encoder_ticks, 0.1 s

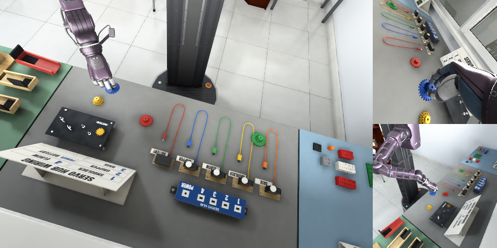R joints -4 73 -20 113 61 -38 6, 404 -308 123, 0 1 -100, 91 42 0, 11, tips 13 27 105, 21 50 105, 5 51 105, -8 34 51, -18 34 46. Torso joints 709. Base. Camera 818 -86 705, -42 8 -90, -1 100 9
2000,2881,1819,3330,2741,1612,2114,11,13,27,105,21,50,105,5,51,105,-8,34,51,-18,34,46,709,0,0,2048

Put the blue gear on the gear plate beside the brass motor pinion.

2070,2815,1826,3287,2671,1527,2205,0,14,32,103,20,47,105,5,48,104,-8,34,51,-18,34,46,709,0,0,2048
